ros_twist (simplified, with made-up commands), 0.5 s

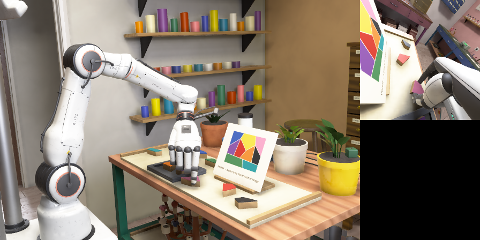R 490 -74 43, 0 0 -100, -59 -81 0, 20, tips 21 36 177, 22 94 179, 9 62 105, -14 57 94, -30 55 84. Base. Camera -204 -1054 483, 54 82 -20, 83 -56 -4

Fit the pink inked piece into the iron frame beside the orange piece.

twist: {linear: {x: 0.001, y: 0.004, z: 0.016}, angular: {x: 0.00, y: 0.00, z: 0.00}}
gripper: {position: 0.005}
thumb: {thumb_x: 0.002, thumb_y: 0.018, thumb_z: -0.004}
index: {index_x: 0.002, index_y: -0.015, index_z: -0.005}
middle: {middle_x: 0.000, middle_y: 0.000, middle_z: -0.015}
ring: {ring_x: 0.000, ring_y: 0.000, ring_z: -0.012}
little: {little_x: 0.001, little_y: 0.003, little_z: -0.012}
cmd_vel: {linear: {x: 0.000, y: 0.000}, angular: {z: 0.000}}
